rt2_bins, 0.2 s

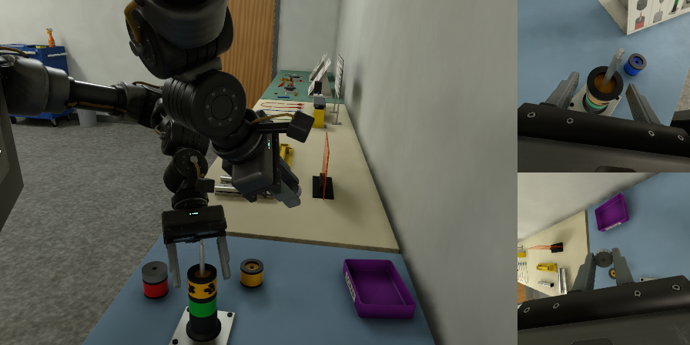R 539 -99 297, 67 23 -71, -27 -81 -52, 26. L 416 -31 119, -2 -79 -61, -100 3 0, 74. Base. Camera 312 -558 528, 33 87 -37, 94 -34 4

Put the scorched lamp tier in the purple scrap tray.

0 128 128 128 128 128 128 255 128 122 124 128 128 128 83 128 128 128
